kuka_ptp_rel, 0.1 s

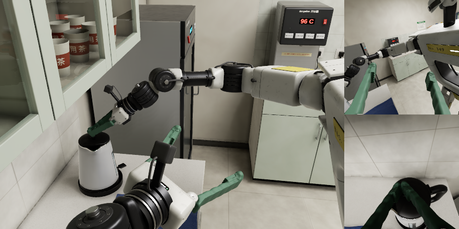R joints 95 45 -74 74 -39 -20 -89, 844 -359 260, 80 17 -58, 21 -98 1, 0. L joints 81 43 -34 107 -60 55 -131, 409 106 511, -42 -91 -7, -84 41 -36, 124. Torso joints 544. Camera 391 569 831, 14 -88 -45, -99 -16 -1

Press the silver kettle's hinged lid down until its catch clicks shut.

R: PTP_REL {A1 0.01, A2 0.06, A3 0.02, A4 0.12, A5 -0.02, A6 -0.04, A7 0.04}
R: GRIP(0.1)
L: PTP_REL {A1 -0.02, A2 0.00, A3 0.07, A4 0.09, A5 0.03, A6 -0.03, A7 0.08}
